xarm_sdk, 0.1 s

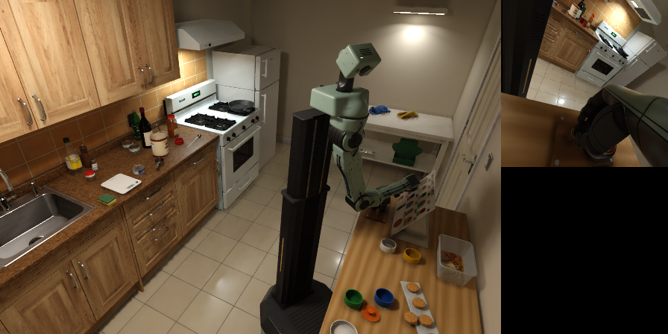R 43 451 955, 0 0 -100, -99 -11 0, 19, tips 19 37 148, 30 75 149, 7 76 149, -13 51 67. Base. Camera 883 -957 2085, -73 44 -52, 51 86 1
arm.set_servo_cartesian([42.9, 451.2, 955.3, -179.8, 0.1, -83.5])
arm.set_gripper_position(142)
arm.move_thumb(19.1, 37.0, 148.1)
arm.move_index(30.3, 74.6, 149.4)
arm.move_middle(7.3, 75.9, 149.5)
arm.move_ring(-13.4, 51.4, 67.0)
base.move(0.0, 0.0, 0.0)

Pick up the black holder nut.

arm.set_servo_cartesian([42.9, 451.4, 950.2, -179.8, 0.2, -83.6])
arm.set_gripper_position(30)
arm.move_thumb(22.5, 62.4, 139.5)
arm.move_index(28.4, 62.2, 144.8)
arm.move_middle(7.0, 63.4, 143.8)
arm.move_ring(-13.3, 50.5, 67.5)
